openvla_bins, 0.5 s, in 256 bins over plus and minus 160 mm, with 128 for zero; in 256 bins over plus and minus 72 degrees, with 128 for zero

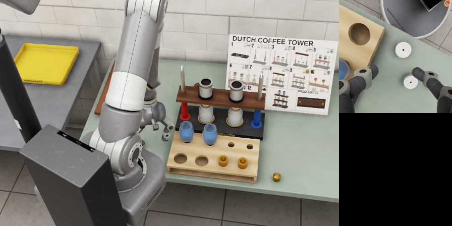R -61 96 1735, 6 75 65, -98 19 -12, 64, tips 0 -45 176, 30 124 157, 0 43 178, -30 122 159. Base. Camera 1451, -7 -67 -74

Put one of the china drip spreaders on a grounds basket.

120 172 141 121 115 112 109 128 128 128 128 128 128 128 128 128 128 128 128 128 128 128
